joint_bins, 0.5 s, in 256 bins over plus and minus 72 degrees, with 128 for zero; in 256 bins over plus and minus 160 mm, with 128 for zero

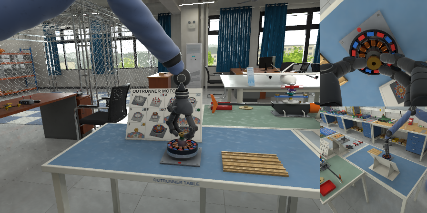R joints 43 125 -91 85 -49 28 44, 43 -1059 87, 0 1 -100, 96 29 0, 25, tips 0 -25 159, 15 23 159, -15 23 160. Torso joints 656. Base. Camera -763 -633 441, 90 -36 -23, -38 -92 -4

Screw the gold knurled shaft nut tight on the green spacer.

103 128 128 131 155 136 38 42 128 128 128 128 128 128 128 128 128 128 128 128 128
